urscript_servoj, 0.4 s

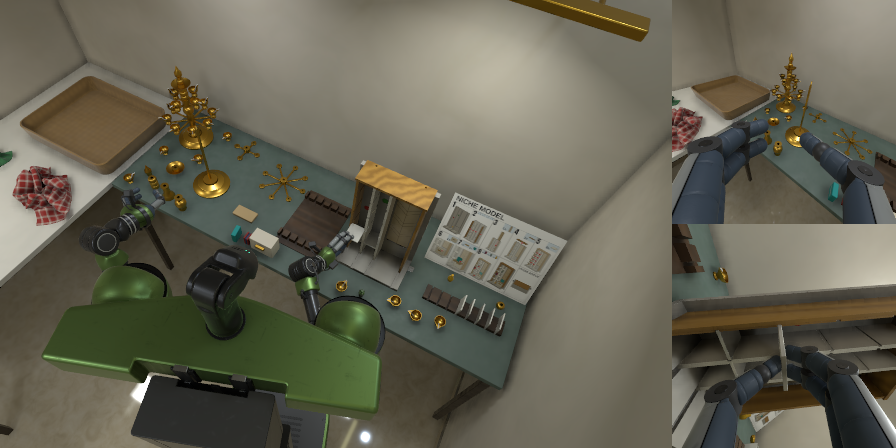R joints -24 -1 103 -47 -75 60, 609 -196 981, 82 -57 7, -4 6 100, 0, tips 0 -9 144, 12 8 146, -12 7 146. L joints 49 11 141 70 -97 76, 501 436 1221, 91 25 -35, 26 -97 0, 34, tips 0 26 145, 12 -25 147, -12 -25 146. Torso joints 633. Base. Camera -217 -183 2276, 56 2 -83, 14 -99 6
servoj([-0.4275, -0.0120, 1.8002, -0.8174, -1.3055, 1.0530]) # right
rq_move(255) # right
set_thumb([0.000, -0.009, 0.144]) # right
set_index([0.012, 0.008, 0.146]) # right
set_middle([-0.012, 0.007, 0.146]) # right
servoj([0.8542, 0.1916, 2.4652, 1.2233, -1.6939, 1.3263]) # left
rq_move(187) # left
set_thumb([0.000, 0.026, 0.145]) # left
set_index([0.012, -0.025, 0.147]) # left
set_middle([-0.012, -0.025, 0.146]) # left
set_torso([0.633])
set_base([0.000, 0.000, 0.0000])

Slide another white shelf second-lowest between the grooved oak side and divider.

servoj([-0.3786, 0.0619, 1.7090, -0.8168, -1.2688, 1.0439]) # right
set_thumb([0.000, 0.011, 0.134]) # right
set_index([0.012, -0.009, 0.138]) # right
set_middle([-0.012, -0.012, 0.136]) # right
set_base([0.000, 0.000, -0.0001])
